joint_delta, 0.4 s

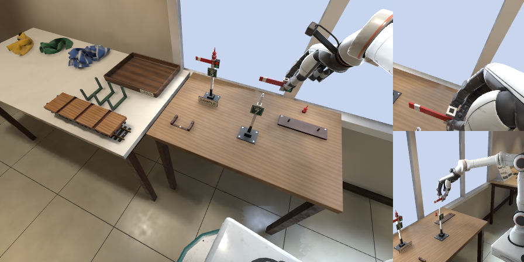R joints -10 0 104 8 44 -10, 627 191 320, -3 34 -94, 100 6 -1, 14, tips 22 49 176, 33 85 178, 8 84 178, -15 61 79, -31 59 72. Torso joints 480. Base. Camera 4 195 738, 52 31 -80, 52 -85 0

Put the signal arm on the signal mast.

R429469530442485608486t503527490i498485495m500487494r500500500l501500500 B500500500
